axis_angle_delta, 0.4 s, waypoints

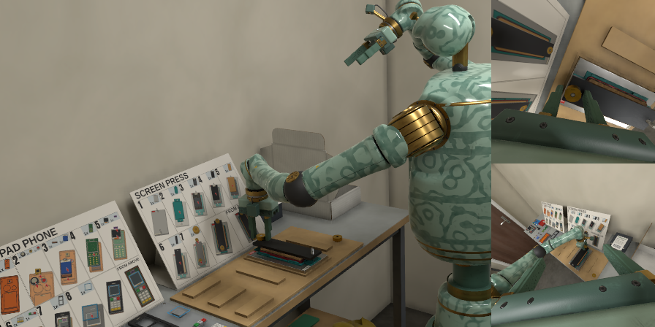R 368 -36 1406, 47 68 -56, 74 -65 -17, 110. L 557 221 916, 0 -1 -100, -98 -21 0, 38. Base. Camera -635 1601 1705, 64 -71 -29, -76 -64 -8

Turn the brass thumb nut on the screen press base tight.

right position: -0.1 0.0 0.0; rotation: 0.42 -0.79 -0.45 0.1
left position: 0.0 0.0 0.0; rotation: 0.00 0.00 -1.00 25.0; gripper: 2.4
base: 0.0 -0.1 0.0
